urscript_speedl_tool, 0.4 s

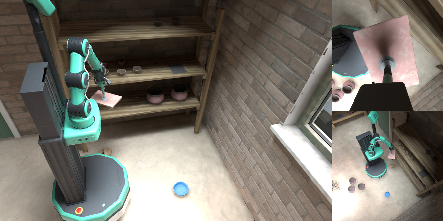R -386 1085 1302, 4 100 4, 51 -6 86, 0. Camera 1847, 4 67 74, 100 -5 0

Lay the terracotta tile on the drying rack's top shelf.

speedl(in_tool([0.000, 0.004, -0.087, 0.00, 0.00, 0.00]), a=5)
rq_move(255)
